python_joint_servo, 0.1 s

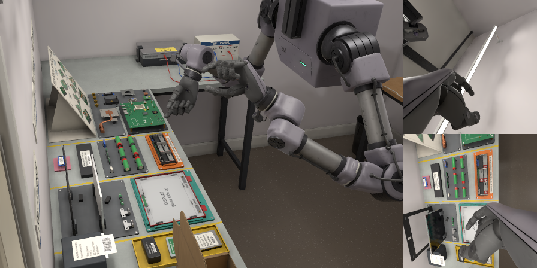R joints -1 22 128 -143 90 -31, 439 -150 275, 68 66 -32, -10 -35 -93, 21, tips 15 22 124, 23 71 125, 5 43 74, -11 41 66, -27 38 60. L joints -11 41 136 -108 -7 104, 432 194 541, 100 -2 5, 5 63 -77, 21, tips 15 -22 124, 23 -71 126, 5 -44 74, -11 -40 66, -27 -37 59. Torso joints 571. Base. Camera 793 1150 978, -30 -81 -51, -95 31 5
right.servo_j([-0.009, 0.386, 2.239, -2.496, 1.578, -0.545])
right.gripper.move(0.021)
right.move_thumb(0.015, 0.022, 0.124)
right.move_index(0.023, 0.071, 0.125)
right.move_middle(0.005, 0.043, 0.074)
right.move_ring(-0.011, 0.041, 0.066)
right.move_little(-0.027, 0.038, 0.060)
left.servo_j([-0.187, 0.717, 2.375, -1.877, -0.127, 1.809])
left.gripper.move(0.021)
left.move_thumb(0.015, -0.022, 0.124)
left.move_index(0.023, -0.071, 0.126)
left.move_middle(0.005, -0.044, 0.074)
left.move_ring(-0.011, -0.040, 0.066)
left.move_little(-0.027, -0.037, 0.059)
torso.move(0.571)
base.move(0.000, 0.000, 0.000)

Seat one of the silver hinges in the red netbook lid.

right.servo_j([-0.010, 0.389, 2.239, -2.473, 1.557, -0.371])
right.move_thumb(0.015, 0.021, 0.125)
right.move_index(0.023, 0.072, 0.126)
right.move_middle(0.005, 0.043, 0.075)
left.servo_j([-0.151, 0.870, 2.413, -2.219, -0.093, 2.248])
left.move_index(0.023, -0.071, 0.125)
left.move_little(-0.027, -0.037, 0.060)
